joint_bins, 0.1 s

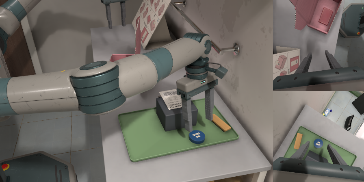R joints 110 37 -113 72 -82 87 -75, 733 -371 820, 5 -16 -98, -96 -29 0, 80. L joints 119 46 -107 88 110 -95 -42, 635 331 917, 0 0 -100, -99 -14 0, 60. Torso joints 473. Base. Camera 364 -959 1412, 22 79 -57, 96 -29 -4

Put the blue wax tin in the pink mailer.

124 128 128 128 126 125 131 160 128 128 128 128 128 128 128 120 128 128 128 128
